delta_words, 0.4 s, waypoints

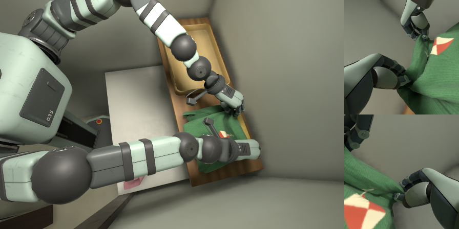R 290 514 65, 44 90 1, 90 -44 2, 4, tips 12 33 104, 17 50 105, 4 48 106, -11 42 102. L 256 515 188, 39 90 -20, -79 44 42, 2, tips 15 -37 104, 17 -52 106, 4 -50 105, -10 -45 102. Base. Camera 965, 9 94 32, 99 -10 0

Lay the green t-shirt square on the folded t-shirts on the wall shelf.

R right 9 down 7 away 2 tipaway 0 close 3t503517492i500489496m500490495r500501500 L right 8 down 7 away 2 tipaway 0 close 2t500479490i500514495m500506497r501502499 B500500500
